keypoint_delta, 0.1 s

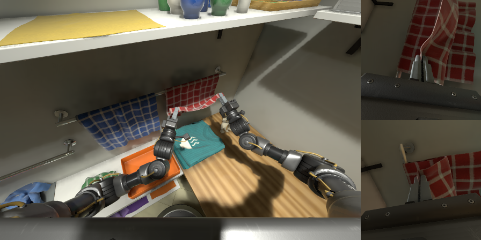R 230 430 563, -34 -26 90, -12 97 23, 2. L -19 430 442, 24 -22 94, -8 97 24, 2. Base. Head 0 49. Camera 807, 0 75 66, 100 0 0

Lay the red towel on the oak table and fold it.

R512459489498507501499498499 L502460491512495496511504498 B500500500
